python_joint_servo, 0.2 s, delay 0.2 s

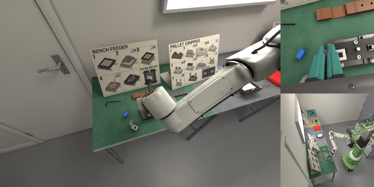R joints 47 94 -129 137 25 -72 -64, 790 40 131, 58 -5 -81, -9 -100 0, 7. Torso joints 512. Base. Head -22 50. Camera 513 167 569, 59 -23 -77, -37 -93 0
arm.servo_j([0.823, 1.639, -2.258, 2.383, 0.439, -1.263, -1.121])
arm.gripper.move(0.007)
torso.move(0.512)
base.move(0.000, 0.000, 0.000)
head.move(-0.377, 0.881)

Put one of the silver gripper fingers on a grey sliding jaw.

arm.servo_j([0.841, 1.627, -2.276, 2.350, 0.416, -1.227, -1.140])
arm.gripper.move(0.000)
head.move(-0.379, 0.879)
